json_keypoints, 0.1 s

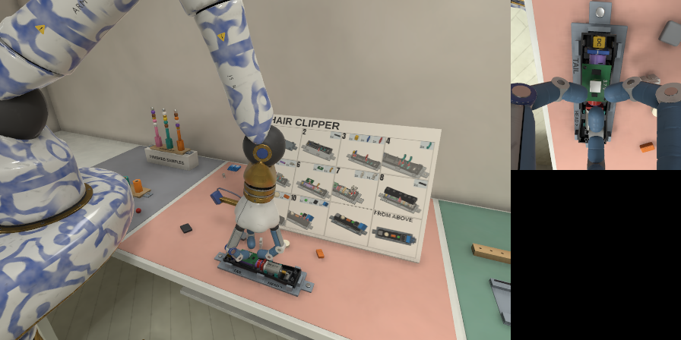R 262 -305 42, -2 11 -99, 89 -44 -7, 21, tips 0 -18 132, 16 9 133, -15 9 132. Base. Camera -147 -520 467, 81 40 -44, 44 -90 -2
{"arm": {"points": [264.6, -317.5, 161.4, 243.4, -295.6, 43.6, 279.8, -313.6, 40.8], "thumb": [0.0, -18.3, 132.4], "index": [16.5, 9.1, 132.7], "middle": [-15.3, 9.3, 132.1]}, "base": [0.0, 0.0, 0.000]}

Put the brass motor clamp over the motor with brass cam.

{"arm": {"points": [264.6, -317.6, 169.2, 243.5, -295.7, 51.4, 279.8, -313.6, 48.5], "thumb": [0.0, -18.2, 132.4], "index": [15.9, 9.5, 132.0], "middle": [-15.6, 8.8, 131.9]}, "base": [0.0, -0.1, 0.000]}
